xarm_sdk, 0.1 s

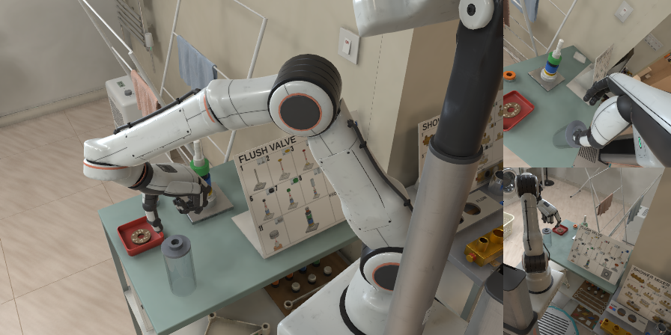R 535 181 227, 2 -1 -100, -1 -100 1, 82, tips 21 15 177, 34 118 178, 9 118 178, -14 58 93, -31 56 85. Base. Camera -233 575 1035, 60 -50 -62, -65 -76 -3
arm.set_servo_cartesian([534.5, 181.1, 227.1, 179.6, -1.0, -0.3])
arm.set_gripper_position(511)
arm.move_thumb(21.0, 14.7, 176.9)
arm.move_index(33.5, 117.6, 178.0)
arm.move_middle(9.2, 118.3, 177.8)
arm.move_ring(-13.8, 57.7, 93.3)
arm.move_little(-30.6, 55.8, 84.8)
base.move(0.0, 0.0, 0.0)

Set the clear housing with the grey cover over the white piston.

arm.set_servo_cartesian([512.3, 202.3, 215.2, 180.2, -0.3, 0.7])
arm.set_gripper_position(513)
arm.move_thumb(21.1, 14.5, 176.9)
arm.move_index(33.5, 118.4, 178.0)
arm.move_middle(9.2, 118.5, 177.8)
arm.move_ring(-13.8, 57.6, 92.7)
arm.move_little(-30.4, 55.8, 84.9)
base.move(-0.1, 0.1, 0.0)
